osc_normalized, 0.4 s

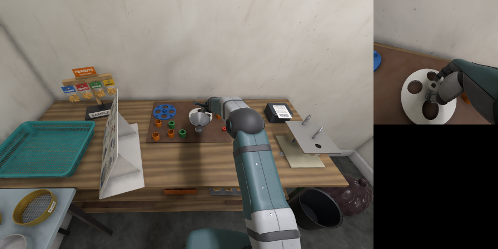R 787 235 35, 7 37 -93, 98 -19 0, 20, tips 16 22 124, 16 71 125, 6 43 74. Base. Camera 19 187 729, 68 12 -72, 18 -98 0

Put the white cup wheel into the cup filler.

[0.000, -0.001, -0.003, 0.000, 0.000, 0.000, 1.00, -0.001, 0.049, 0.002, 0.000, -0.049, -0.001, 0.000, 0.000, 0.000, 0.000, 0.000, 0.000]
